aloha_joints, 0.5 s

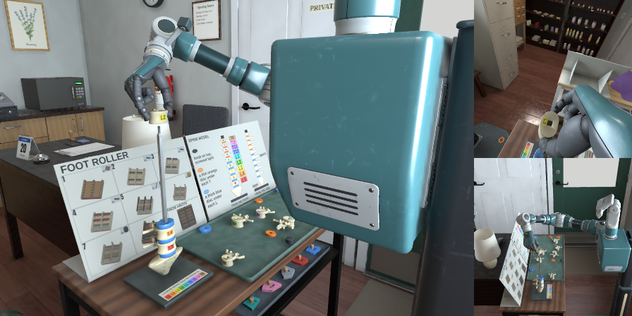R joints 84 29 -60 77 121 -97 -23, 498 -19 420, -43 2 -90, 3 100 1, 26, tips 15 18 124, 15 73 125, 7 45 63, -10 43 56, -22 42 51. Torso joints 738. Base. Camera -109 437 522, 62 -74 -27, -77 -64 -1
[1.471, 0.502, -1.046, 1.341, 2.103, -1.700, -0.405, 0.27, 0.015, 0.018, 0.124, 0.015, 0.073, 0.125, 0.007, 0.045, 0.063, -0.010, 0.043, 0.056, -0.022, 0.042, 0.051, 0.738, 0.000, 0.000, 0.000]

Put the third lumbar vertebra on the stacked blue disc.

[1.420, 0.512, -1.053, 1.361, 2.077, -1.673, -0.433, 0.11, 0.016, 0.034, 0.121, 0.017, 0.059, 0.122, 0.007, 0.044, 0.063, -0.010, 0.044, 0.056, -0.021, 0.041, 0.051, 0.738, 0.000, 0.000, 0.000]
